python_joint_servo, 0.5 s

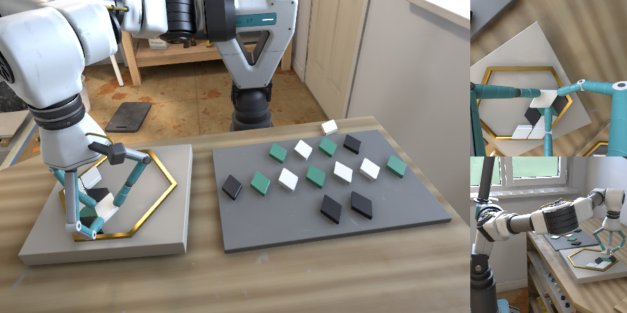R joints 137 53 -113 105 109 -89 108, 629 -298 40, 0 0 -100, 50 -87 0, 36, tips 0 -23 165, 22 12 167, -22 12 167. Torso joints 173. Base. Camera 994 -83 458, -77 1 -63, 5 100 -5
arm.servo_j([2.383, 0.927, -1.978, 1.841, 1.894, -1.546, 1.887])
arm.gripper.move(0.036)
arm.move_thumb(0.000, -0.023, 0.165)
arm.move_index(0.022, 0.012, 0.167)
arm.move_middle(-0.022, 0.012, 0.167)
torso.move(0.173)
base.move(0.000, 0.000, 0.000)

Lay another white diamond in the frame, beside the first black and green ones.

arm.servo_j([2.372, 0.931, -2.007, 1.847, 1.887, -1.509, 1.872])
arm.gripper.move(0.021)
arm.move_thumb(0.000, -0.018, 0.163)
arm.move_index(0.012, 0.006, 0.162)
arm.move_middle(-0.012, 0.006, 0.162)
